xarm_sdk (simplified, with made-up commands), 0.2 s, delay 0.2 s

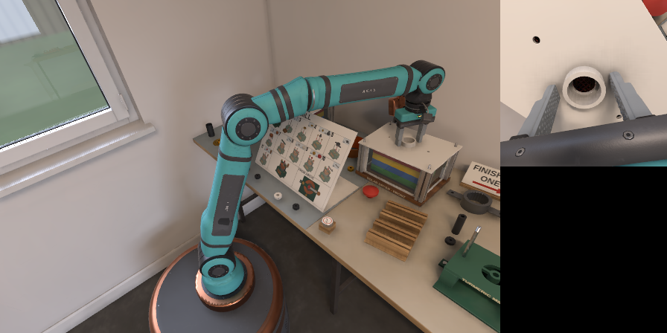R 781 -245 169, 0 0 -100, -90 43 0, 62. Base. Camera -32 -697 754, 33 73 -60, 85 -51 -15
arm.set_servo_cartesian([781.0, -244.7, 169.4, -179.9, 0.2, -115.2])
arm.set_gripper_position(476)
base.move(0.0, 0.0, 0.0)

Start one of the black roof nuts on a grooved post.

arm.set_servo_cartesian([761.0, -247.2, 214.9, -179.9, 0.2, -114.2])
arm.set_gripper_position(406)
base.move(-0.1, -0.2, 0.0)
